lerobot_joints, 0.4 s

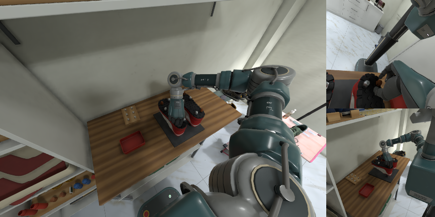R joints 95 69 -110 104 -59 93 62, 365 -279 195, -1 -1 -100, -86 50 1, 14, tips 16 26 125, 15 67 126, 6 43 74, -10 40 66, -21 39 60. Torso joints 728. Base. Head -30 49. Camera 120 -44 686, 57 -33 -76, -50 -87 0
{"j1.pos": 95.3, "j2.pos": 69.0, "j3.pos": -110.0, "j4.pos": 104.3, "j5.pos": -58.7, "j6.pos": 92.6, "j7.pos": 62.0, "grip.pos": 15, "thumb_x.pos": 15.7, "thumb_y.pos": 26.2, "thumb_z.pos": 124.8, "index_x.pos": 15.5, "index_y.pos": 67.4, "index_z.pos": 125.9, "middle_x.pos": 6.1, "middle_y.pos": 43.3, "middle_z.pos": 73.8, "ring_x.pos": -9.6, "ring_y.pos": 40.0, "ring_z.pos": 65.6, "little_x.pos": -21.2, "little_y.pos": 38.8, "little_z.pos": 59.5, "t1.pos": 728.0, "forward.pos": 0.0, "left.pos": 0.0, "turn_left.pos": 0.0, "pan.pos": -30.1, "tilt.pos": 49.0}

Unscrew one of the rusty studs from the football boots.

{"j1.pos": 95.2, "j2.pos": 69.6, "j3.pos": -110.0, "j4.pos": 104.4, "j5.pos": -58.5, "j6.pos": 92.1, "j7.pos": 62.8, "grip.pos": 12, "thumb_x.pos": 15.1, "thumb_y.pos": 28.8, "thumb_z.pos": 124.8, "index_x.pos": 15.4, "index_y.pos": 64.3, "index_z.pos": 125.9, "middle_x.pos": 5.8, "middle_y.pos": 43.7, "middle_z.pos": 73.3, "ring_x.pos": -9.6, "ring_y.pos": 39.9, "ring_z.pos": 65.6, "little_x.pos": -21.0, "little_y.pos": 38.8, "little_z.pos": 59.6, "t1.pos": 727.9, "forward.pos": -0.1, "left.pos": 0.0, "turn_left.pos": 0.0, "pan.pos": -30.1, "tilt.pos": 49.0}
